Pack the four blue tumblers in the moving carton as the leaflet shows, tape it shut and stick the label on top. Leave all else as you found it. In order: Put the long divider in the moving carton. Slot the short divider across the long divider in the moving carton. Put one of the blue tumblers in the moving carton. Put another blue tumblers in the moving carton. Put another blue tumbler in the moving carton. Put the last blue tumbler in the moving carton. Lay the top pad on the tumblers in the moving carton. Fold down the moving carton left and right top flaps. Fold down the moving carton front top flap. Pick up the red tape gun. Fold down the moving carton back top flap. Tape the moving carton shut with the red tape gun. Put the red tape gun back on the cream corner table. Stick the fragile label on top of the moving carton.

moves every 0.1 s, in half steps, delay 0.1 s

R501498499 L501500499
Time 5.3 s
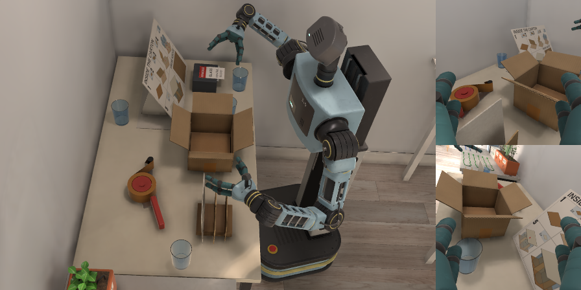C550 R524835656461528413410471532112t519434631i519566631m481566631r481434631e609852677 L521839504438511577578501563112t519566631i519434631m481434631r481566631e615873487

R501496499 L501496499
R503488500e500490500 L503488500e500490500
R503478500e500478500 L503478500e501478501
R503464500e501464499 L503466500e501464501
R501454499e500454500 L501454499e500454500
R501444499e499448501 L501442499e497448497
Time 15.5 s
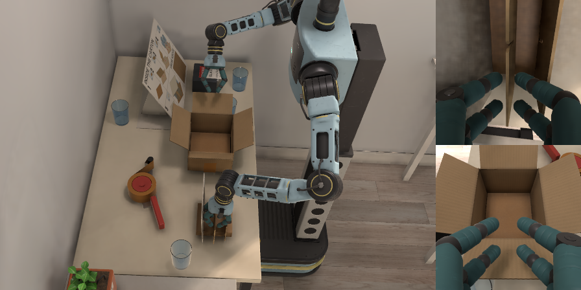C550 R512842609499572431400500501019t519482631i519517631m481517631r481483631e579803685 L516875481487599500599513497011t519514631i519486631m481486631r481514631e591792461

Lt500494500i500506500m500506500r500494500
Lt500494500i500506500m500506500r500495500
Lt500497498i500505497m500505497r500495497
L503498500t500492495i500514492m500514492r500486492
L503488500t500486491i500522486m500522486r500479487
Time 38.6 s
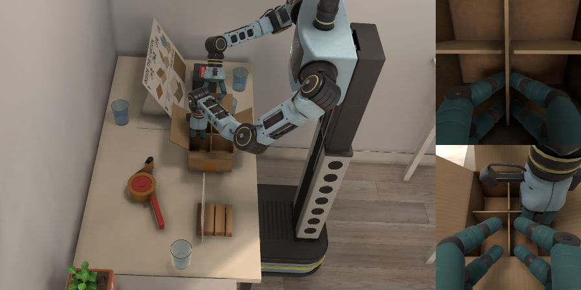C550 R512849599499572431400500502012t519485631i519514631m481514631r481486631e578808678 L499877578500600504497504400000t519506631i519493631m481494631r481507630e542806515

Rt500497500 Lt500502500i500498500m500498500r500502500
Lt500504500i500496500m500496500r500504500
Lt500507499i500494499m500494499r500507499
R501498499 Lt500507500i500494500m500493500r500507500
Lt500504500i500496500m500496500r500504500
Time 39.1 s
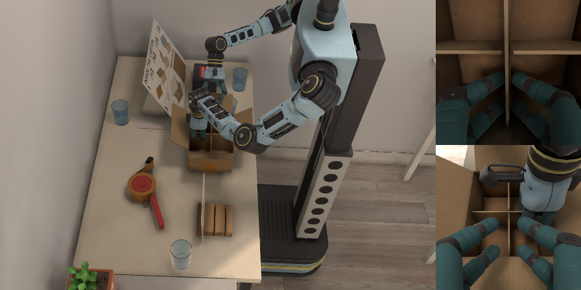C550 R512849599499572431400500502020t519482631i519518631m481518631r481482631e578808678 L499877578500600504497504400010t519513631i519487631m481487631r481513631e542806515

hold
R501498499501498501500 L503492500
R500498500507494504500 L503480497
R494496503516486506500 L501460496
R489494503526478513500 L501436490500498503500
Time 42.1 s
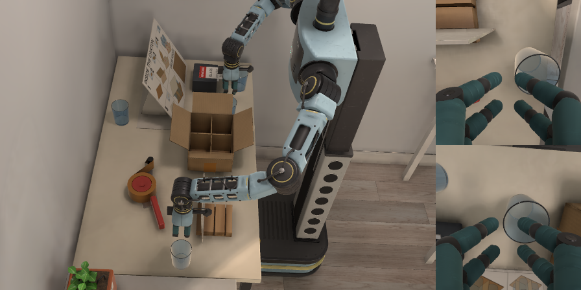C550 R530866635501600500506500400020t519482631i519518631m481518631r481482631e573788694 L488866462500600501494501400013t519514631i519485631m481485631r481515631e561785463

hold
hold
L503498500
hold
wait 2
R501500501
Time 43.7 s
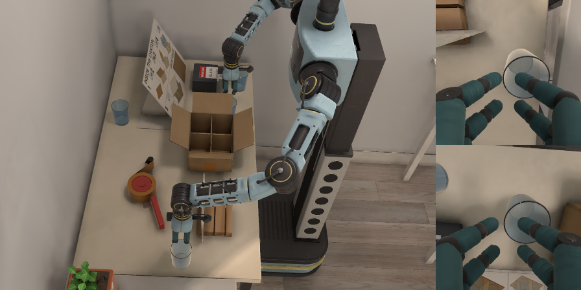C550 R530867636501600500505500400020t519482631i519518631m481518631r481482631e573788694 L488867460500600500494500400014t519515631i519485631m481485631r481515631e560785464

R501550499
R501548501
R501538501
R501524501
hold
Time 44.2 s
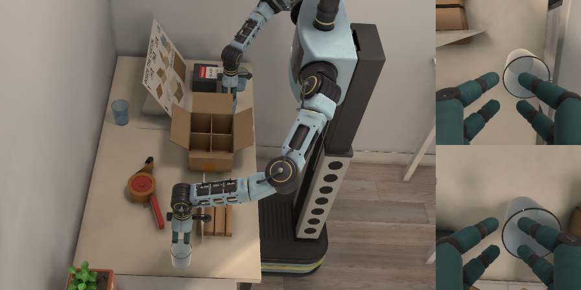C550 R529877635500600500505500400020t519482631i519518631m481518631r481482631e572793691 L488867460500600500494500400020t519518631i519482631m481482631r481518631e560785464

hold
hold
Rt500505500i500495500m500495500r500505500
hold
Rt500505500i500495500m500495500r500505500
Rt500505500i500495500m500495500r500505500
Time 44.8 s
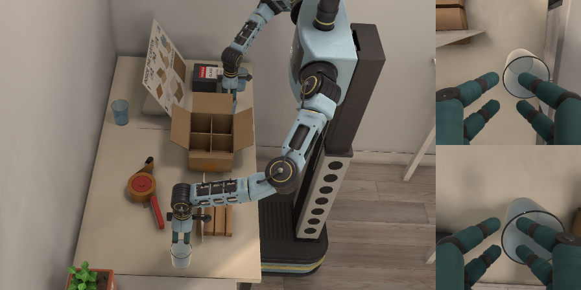C550 R530878635500600500505500400012t519486631i519514631m481515631r481485631e573793691 L488867460500600500494500400020t519518631i519482631m481482631r481518631e560785464

Rt500505500i500495500m500495500r500505500
Rt500505500i500495500m500495500r500505500
Rt500505500i500499500m500497500r500505500
Rt500502499i500497499m500498499r500502499
Rt500509495i500486493m500486493r500513493
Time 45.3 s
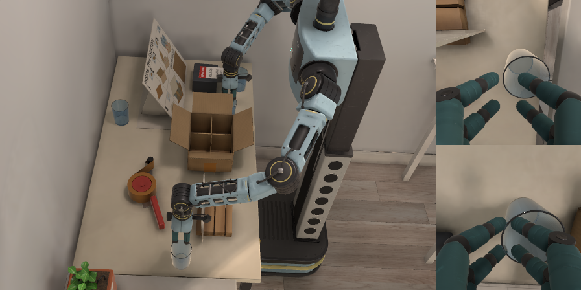C550 R530878635500600500505500400004t519491632i519511632m481511632r481490632e573793691 L488867460500600500494500400020t519518631i519482631m481482631r481518631e560785464

Rt500516491i500474485m500475486r500523486
Rt500520488i500469480m500469480r500529481
Rm500470481r500528482
R503496500t500518490i500471482m500471482
R503486500
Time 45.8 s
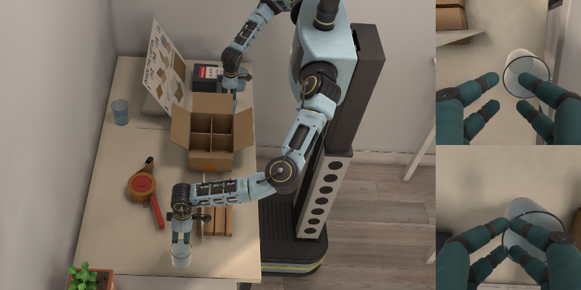C550 R529878635500600500505500400000t519494630i519508630m481508630r481493630e573793691 L488867460500600500494500400020t519518631i519482631m481482631r481518631e560785464

R500470503
R496440510499498499500
R491414522497496497500
R483392533494496495500
R475382542493496490500
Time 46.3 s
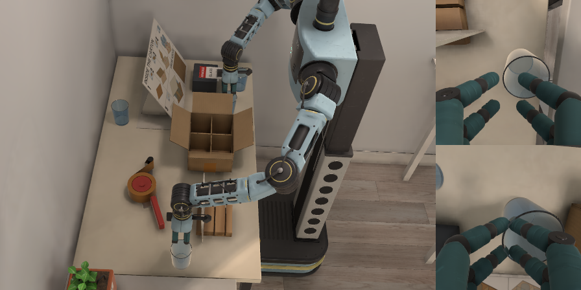C550 R528867637501600499507499400000t519494630i519508630m481508630r481493630e573785696 L488867460500600500494500400020t519518631i519482631m481482631r481518631e560785464

R471376546490494488500
R470374541488494489500
R475376521487496491500
R483382492487498491500
R495398449486500492500
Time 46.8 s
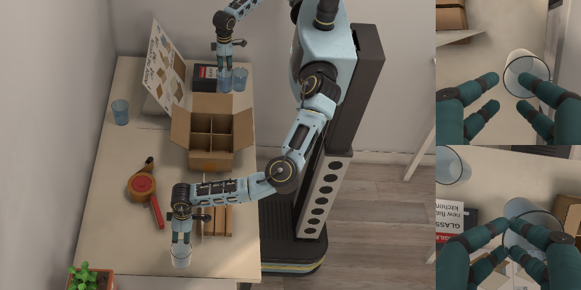C550 R522839645508599491510490401000t519494630i519508630m481508630r481493630e574773701 L488866460500600500494500400020t519518631i519482631m481482631r481518631e560785464

R505420415488502495500
R514444388489504498500e442532468
R519462376492506500500
R518476369492506503500
R511488368494508503500
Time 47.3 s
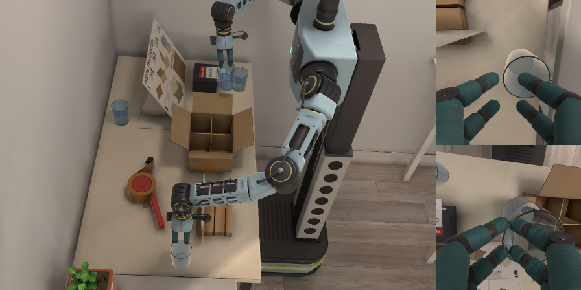C550 R523825627511598483507483402000t519494630i519508630m481508630r481493630e564778696 L488866460500600500494500400020t519518631i519482631m481482631r481518631e560785464

R496500369496508504500
R481510371500508506500
R466522375505506507500
R453532383510506507500t499517491i501471481m501471481
R439542392512506508500
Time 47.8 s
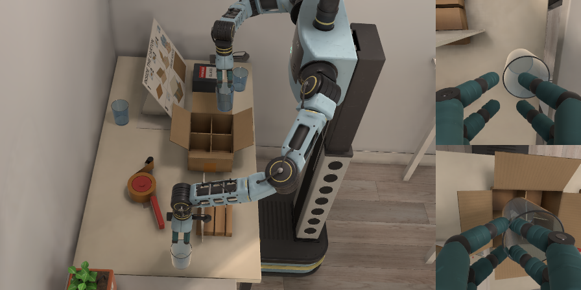C550 R519827594506598484502484401000t519494630i519508630m481508630r481493630e542791670 L488867460500600500494500400020t519518631i519482631m481482631r481518631e560785464

R431548401514504508500
R431550409514504508500
R438544420514504508500
R451534441510504507500
R467522462506502505500
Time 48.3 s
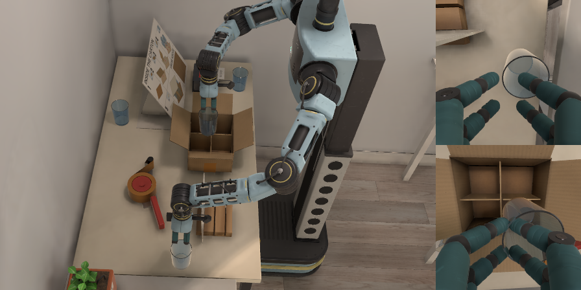C550 R504837573502600496499496400000t519494630i519508630m481508630r481493630e533791644 L488867459500600500494500400020t519518631i519482631m481482631r481518631e560785463

R481512482
hold
hold
R503498503
R503498503499500501500
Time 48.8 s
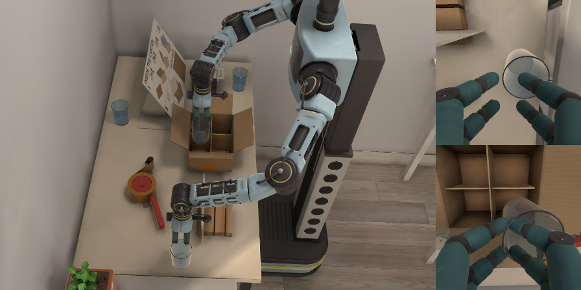C550 R501840570500600498499498400000t519494630i519508630m481508630r481493630e532790641 L488867460500600500494500400020t519518631i519482631m481482631r481518631e560785463

hold
hold
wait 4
R502498504
hold
hold
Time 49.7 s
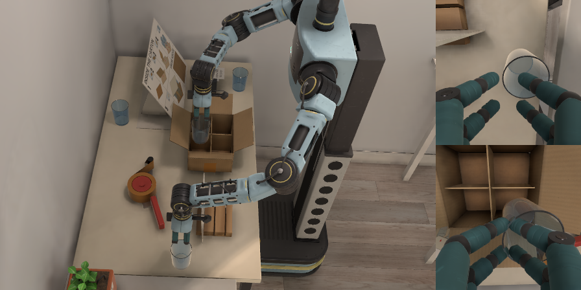C550 R501840570500600497499497400000t519494630i519508630m481508630r481493630e532790641 L488867459500600500494500400020t519518631i519482631m481482631r481518631e560785463

R503496503
hold
R503502503 L503504503
R503514503496500502500 L502516504
R503534503493500502500 L502530504
R503556503493502502500 L500544503
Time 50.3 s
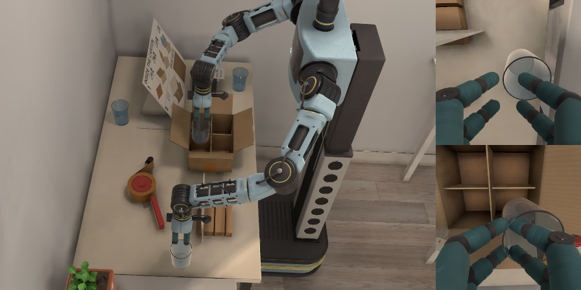C550 R501841570499600496499496400000t519494630i519508630m481508630r481493630e533791641 L488869460500600500494500400020t519518631i519482631m481482631r481518631e560786464

R503574503493502502500 L502548504
R503586503496500502500 L503544503
R503592503 L504530501
R503592503
R503586503t499516492i501471481m501471481r501527483
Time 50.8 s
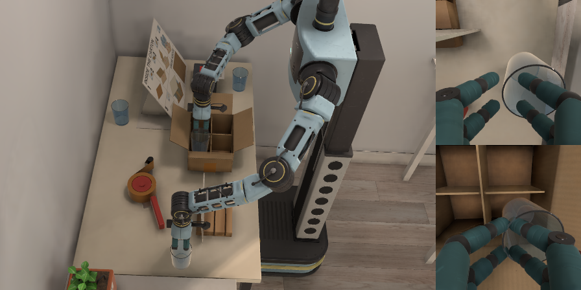C550 R501860570499600493498493400000t519494630i519508630m481508630r481493630e537797642 L488878460500600500494500400020t519518631i519482631m481482631r481518631e557790468

R504576501i501471481m501471481r501527483
R503558500i501471481m501471481r501527483
R503542500i501471481m501471480r501527483
R501522501 L501498501
R503510500
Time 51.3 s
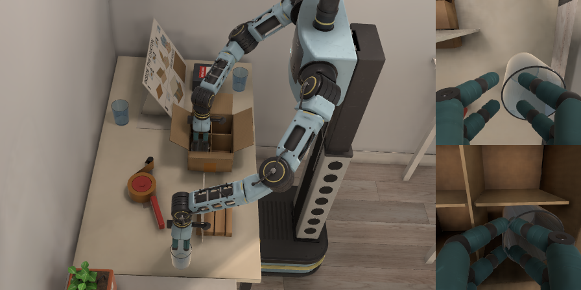C550 R501875570499600494498493400000t519493630i519508630m481508630r481493630e540801637 L488878460500600500494500400020t519518631i519482631m481482631r481518631e557790469

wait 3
Ri501471481m501471481r501527483
Ri501471481m501471481r501527483
Ri501471481m501471481r501527483
Ri501471481m501471481r501527483 L503496506
Ri501471481m501471481r501527483
Ri501471481m501471481r501527483
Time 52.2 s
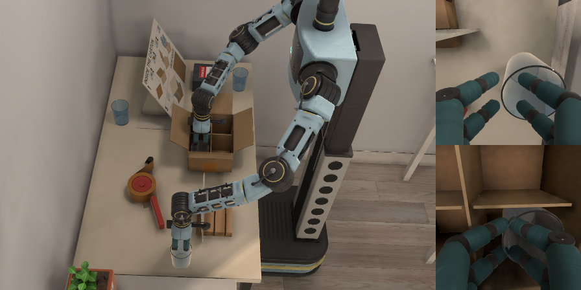C550 R501875569499600493498493400000t519493630i519508630m481508630r481493630e540801637 L488878460500600500494500400020t519518631i519482631m481482631r481518631e557790469

Ri501471481m501471481r501527483
Ri501471481m501471481r501527483
Ri501471481m501471481r501527483
Rt500508496i501484492m501484492r501515493 Lt500496500i500506500m500505500r500496500
Rt500499500i500499500m500500499r500500501
Rt500498500i500502500m500502500r500498500 Lt500495500i500506500m500505500r500496500
Rt500496500i500504500m500504500r500496500 Lt500495500i500506500m500505500r500496500
Rr500497499 Lt500495500i500506500m500505500r500496500
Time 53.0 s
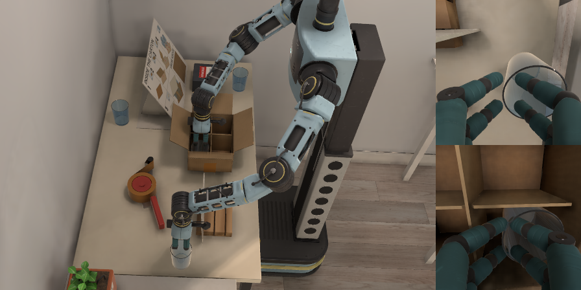C550 R501875569498600493498493400003t519491630i519510631m481511631r481491631e540801637 L488878460500600500494500400010t519514631i519488631m481487631r481514631e557790469

Lt500495500i500506500m500505500r500496500
Lt500501500i500501499m500505500r500498500
Lt500499500i500503499m500502500
Lt500491496i500515493m500512494r500487494
Rm500499500 Lt500483491i500525486m500522486r500476487
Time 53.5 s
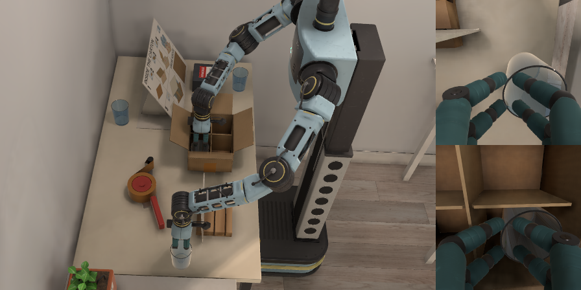C550 R501875569499600493498493400008t519488630i519513631m481513631r481488630e540801637 L488878460500600500494500400003t519511631i519491632m481492631r481512631e557790469

Lt500478488i500531480m500529481r500469481
Lt500480489r500471482
hold
R501498499 Lr500472483
R503492497 L503490500t501481490
R501482496e489490498 L503478500e501486490
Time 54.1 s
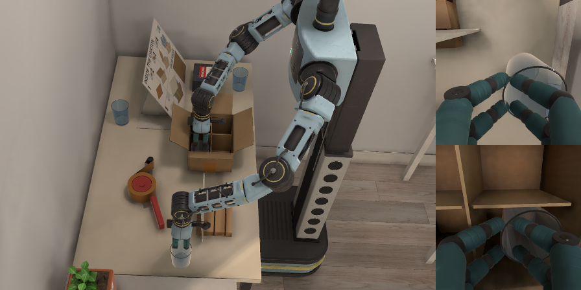C550 R501875569499600493498493400008t519488630i519513631m481512631r481488630e540801637 L488878460500600500494500400000t518509630i519493631m481493630r481509630e557790468

R503462500 L503460508500502500500
R503440506 L504438520503502500500
R508428524494502503500m500501500 L507422542508502500500
R516434553487504505500t500499500i500501500r500499500 L508414568514500502500
R523442584482504508500t500498501m500502500r500499501 L510412586518500501500
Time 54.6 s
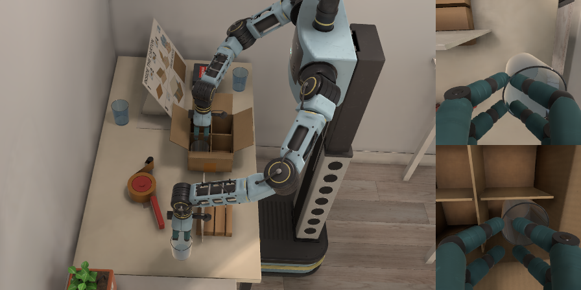C550 R502863572497599490497490401008t519488630i519513631m481513631r481488630e539799646 L488865466500600504493504400000t518509630i519493631m481493630r481509630e561784462

R528448608478506509500r500498501 L511410597521502501500
R531452619475506512500i500501500 L511410600521502501500
R533454623474506514500 L509412599523502502500
R536454623475506512500 L511414597523502499500
R536456623476508511500 L514414597523502499500
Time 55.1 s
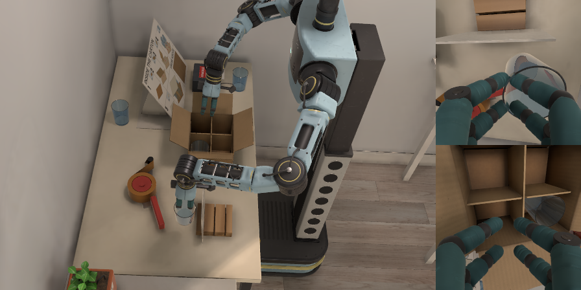C550 R508852596486595472495471404011t519486631i519514631m481514631r481486631e553794679 L490846488499598520492520402000t518509630i519493631m481493630r481509630e565779459

R537462625482510508500 L515418604520500499500
R536474626490514502500 L520426608515500498500
R539488626503518494500 L524436612511500497500
R540504624515522487500 L530446618507500495500e475506512
R541518620523526481500 L536460620503498494500
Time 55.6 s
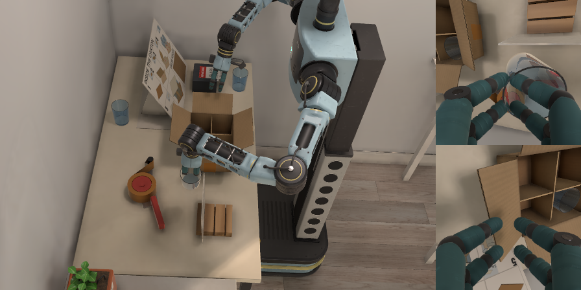C550 R517847624482594470484467407011t519486631i519514631m481514631r481486631e573778699 L495831512501596530492530405000t518509630i519493631m481493630r481509630e562778459

R544528617527530476500 L540470622497498494500
R548536616527532476500 L544480623493496493500
R552542614525534479500 L547486623490496493500
R555548611521536484500 L551496621486496495500
R556550607515538487500 L554508618481498496500
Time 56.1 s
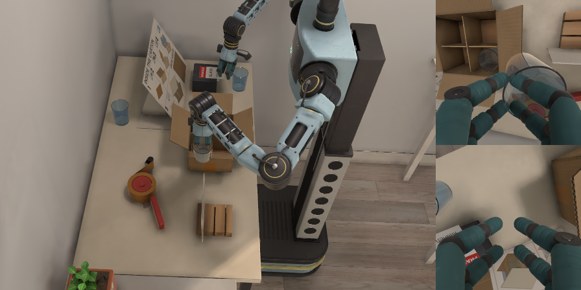C550 R528855650493599490457488410011t519486631i519514631m481514631r481486631e582769704 L505827539504597523496523403000t518509630i519493631m481493630r481509630e552785468

R556550601512536490500 L557524615479498499500
R553546593511534491500 L558536611476498502500
R544538576511528491500 L558544603476498505500
R532528554507520493500 L556546593475498507500
R520516532504512496500 L547540573479498505500e468524582
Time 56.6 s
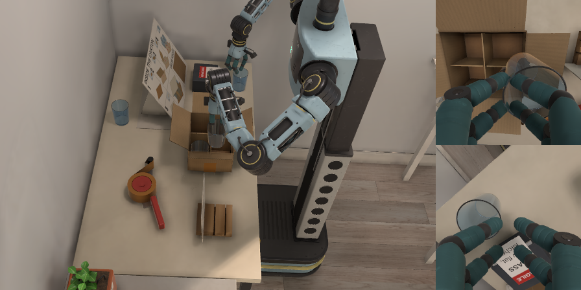C550 R538865669499600499436499423011t519486631i519514631m481514631r481486631e587762705 L518835563502600505498505400000t518509630i519493631m481493630r481509630e540795489

R512506514 L535528551485500505500e471504558
L521516528492500503500e479492532
L512506511e488490513
hold
hold
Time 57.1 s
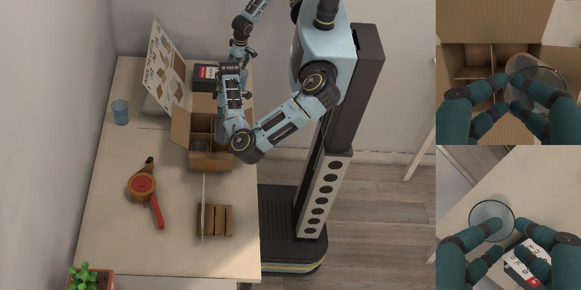C550 R540866671500600500435500424011t519486631i519514631m481514631r481486631e588762705 L522840570500600497498497400000t518509630i519493631m481493630r481509630e536795497

hold
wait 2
R501498496 L504500496
R501498493 L503500494
L503500494
hold
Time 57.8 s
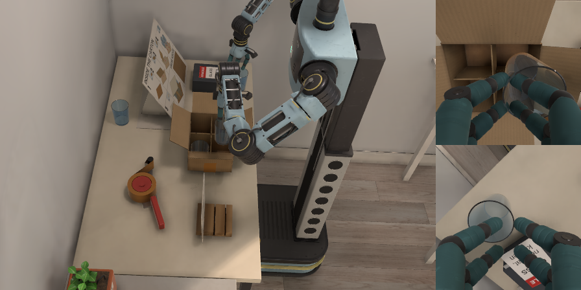C550 R540866671500600500435500424011t519486631i519514631m481514631r481486631e587762705 L522840570500600497498497400000t518509630i519493631m481493630r481509630e537795496

hold
hold
R501510499t500496500i500504500m500504500r500496500 L503508497
R501524499 L503522497501500501500i499529481m499527482r499472482
R503542497 L503546497i499529481m499527482r499472482
R503552497 L500566497i499529480m499527482r499472482
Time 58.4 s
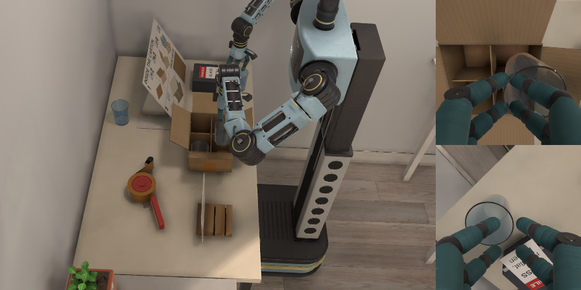C550 R540870671500600500435500424018t519483631i519517631m481517631r481483631e586765705 L522844569500600498498498400000t518509630i519493631m481493630r481509630e538796496

R503550497 L501582499501500501500i499529480m499527482r499472482
R501540499 L503590497i499529481m499527482r499472482
R501524499 L503592497i499529481m499527482r499472482
L503592497i499529481m499527482r499472482
L503582497t502481490i499529481m499527482r499472482
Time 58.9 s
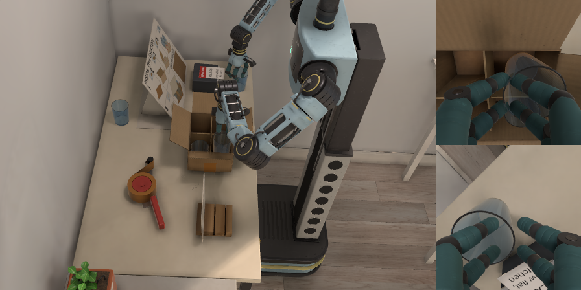C550 R540878671500600500435500424019t519482631i519518631m481518631r481482631e585771703 L522864569500600498498498400000t518509630i519493631m481493630r481509630e542801497

R503498497 L503568497i499529481m499527482r499472482
L503548497i499529481m499527482r499472482
L501532496i499529481m499527482r499472482
L501516496i499529481m499527482r499472482
Li499529481m499527482r499472482
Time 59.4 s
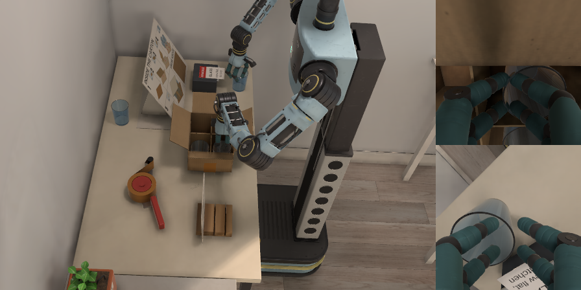C550 R540878670500600500435500424019t519482631i519518631m481518631r481482631e585771703 L522875569499600499498499400000t518509630i519493631m481493630r481509630e544804498

Li499529481m499527482r499472482
Li499529481m499527482r499472482
Li499529481m499527482r499472482
Rt500505500i500495500m500496500r500505500 Lt501486493i499523487m499521488r499478488
Lt500495498i500508497m500508497r500492497
Rt500505500m500496500 Lt500501500i500499500m500499500r500501500
Rt500505500i500495500m500496500r500505500 Lt500503500i500497500m500497500r500503500
Rt500501500i500495500m500496500r500505500 L503500497i500497499m500497499
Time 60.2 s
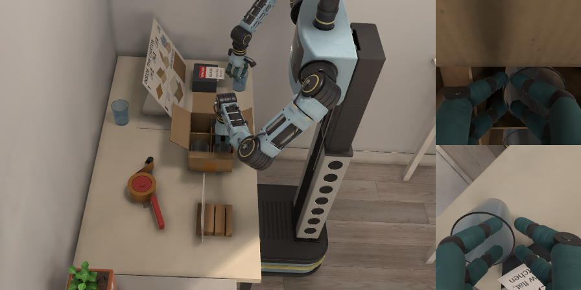C550 R540878670500600500435500424010t519487631i519513631m481514631r481487631e585771703 L522875569499600499498499400003t518511631i519491631m481491631r481511631e544804498

Rm500496500
Ri500495500m500496500r500505500 Lt500501500r500501500
Ri500501500m500496500r500501500 Lt500499500r500499500
Rm500498500 Lr500499500
Rt500509496i500488494m500490495r500512494
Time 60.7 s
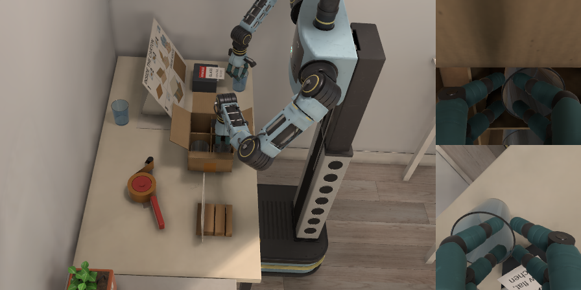C550 R540878670500600500435500424006t519487631i519510631m481510631r481490632e585771703 L522875569499600498498498400008t518513630i519489631m481489630r481513631e545804498

Rt500516493i500477488m500479489r500523488
Rm500479488r500523487 Lm500501500
Lt500501500
Rr500521488 L501498496
R501496499 L503496494
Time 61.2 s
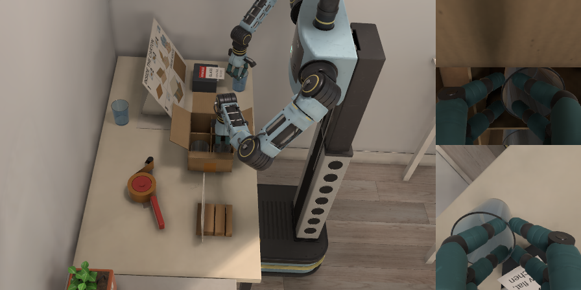C550 R540878670500600500435500424001t519490630i519508630m481508630r481492630e585771703 L522875569499600498498498400007t518512630i519488631m481489630r481512630e545804498

R501486499 L501490493
R501474496 L501482493
R498452487504500498500 L503458494
R496436475507498495500 L501440496501496501500
R491422448510498493500t500514493i500478488m500479488r500522487 L498440493509488503500i500498500m500499500
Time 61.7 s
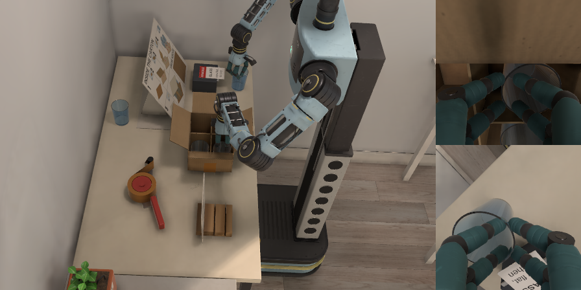C550 R539873669501600501435501424001t519490630i519508630m481508630r481492630e585767704 L522871568499600499498499400008t518512630i519488631m481489630r481512630e544802496

R486420424514500488500t500516492i500476486m500476486r500525485 L495456490517478502500t500501500m500498500r500501500
R482418407516500485500t500518491i500473484m500474484r500527483e448546482 L492474488526466502500m500497501r500502501
R479418402516498485500t501518490i500472483m500473483r500529482 L490486485530456503500t500501501
R481418403512496487500i500473483 L487492482535450503500t500501501e542494440
R484418403508492488500 L484492479538446506500i500499500r500501500
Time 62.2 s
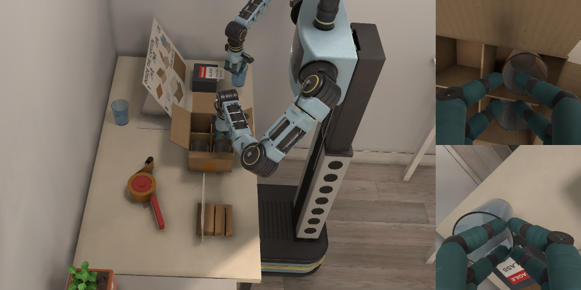C550 R535855652510599511436514424000t518490630i519507630m481508630r481493630e575776700 L520863566496599514521515403011t518514631i519487631m481487631r481513631e549801485

R488418404500484492500 L478486477541444505500m500499500
R495416405488476495500 L474482476541444505500
R501416408476468500500 L468476473541444505500
R504418408468462503500 L464472472540444507500
R502428404462456506500 L459468470540444507500
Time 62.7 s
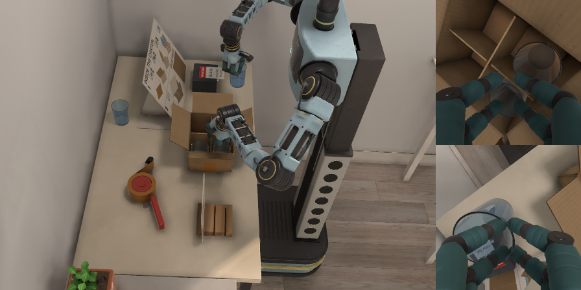C550 R533836631512599506450511414000t518491630i519507630m481508630r481493630e563781694 L514859562481590539557543430012t518514631i519486631m481486631r481514631e561798472

R497444397463452507500 L458466469540444507500
R489472389475454509500 L458466466541444505500
R480498383489460509500 L459466465541444505500
R474526384503468511500 L459468462540444507500
R470542388512474511500 L460468460540444507500
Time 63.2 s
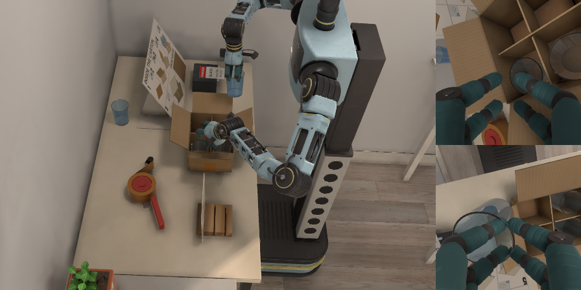C550 R531828609508599490479492403000t518491630i519507630m481508630r481493630e553786685 L504852556460576551576559471012t518514631i519486631m481486631r481514631e570796466

R471548399516478512500 L465468465538448506500
R474546413515482511500 L469470469536452506500
R481536436510486510500 L477476478526462505500
R489524459507490507500 L484484485517474505500
R495512482 L493490493509486503500
